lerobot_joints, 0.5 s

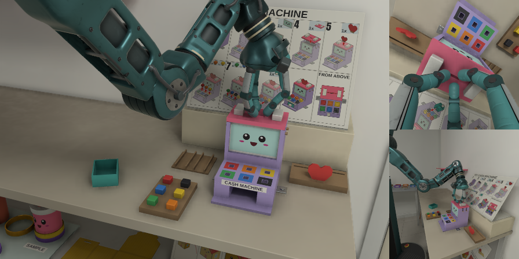R joints -21 35 94 -40 -108 -130, 546 107 167, 1 0 -100, -65 76 -1, 15, tips 0 -16 152, 14 8 152, -14 8 152. Torso joints 662. Base. Camera 31 -450 456, 49 77 -42, 85 -52 3
{"j1.pos": -21.0, "j2.pos": 35.2, "j3.pos": 94.0, "j4.pos": -39.8, "j5.pos": -108.2, "j6.pos": -129.6, "grip.pos": 10, "thumb_x.pos": 0.0, "thumb_y.pos": -16.0, "thumb_z.pos": 152.1, "index_x.pos": 13.9, "index_y.pos": 8.0, "index_z.pos": 151.9, "middle_x.pos": -13.7, "middle_y.pos": 7.9, "middle_z.pos": 151.9, "t1.pos": 662.1, "forward.pos": 0.0, "left.pos": 0.0, "turn_left.pos": 0.0}

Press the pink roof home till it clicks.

{"j1.pos": -20.9, "j2.pos": 34.3, "j3.pos": 91.7, "j4.pos": -39.0, "j5.pos": -106.2, "j6.pos": -127.9, "grip.pos": 0, "thumb_x.pos": 0.0, "thumb_y.pos": -7.5, "thumb_z.pos": 148.2, "index_x.pos": 4.1, "index_y.pos": 2.1, "index_z.pos": 146.4, "middle_x.pos": -3.7, "middle_y.pos": 1.9, "middle_z.pos": 146.6, "t1.pos": 660.7, "forward.pos": 0.0, "left.pos": 0.0, "turn_left.pos": 0.0}
